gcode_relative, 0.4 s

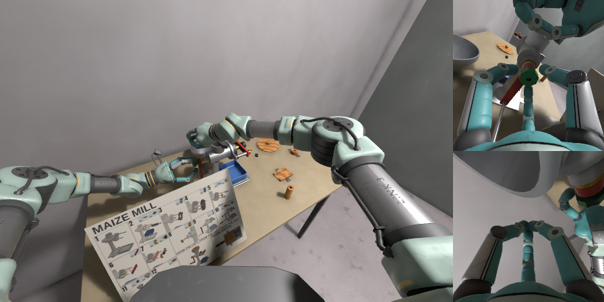R 680 154 1051, 48 69 -54, -83 56 -1, 0, tips 0 -8 147, 5 4 147, -7 3 147. L 617 151 969, 50 -87 0, -39 -23 89, 42, tips 0 29 146, 25 -14 146, -25 -15 147. Base. Camera 113 3 1469, 76 1 -65, 1 -100 0

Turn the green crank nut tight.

T2 G91 G1 X-0.5 Y-0.2 Z0.2 A0.7 B-1.4 C0.0 S30.4
T2 M100 (thumb) 0.0 -8.3 0.0
T2 M100 (index) -3.9 1.8 0.0
T2 M100 (middle) 4.3 3.1 0.0
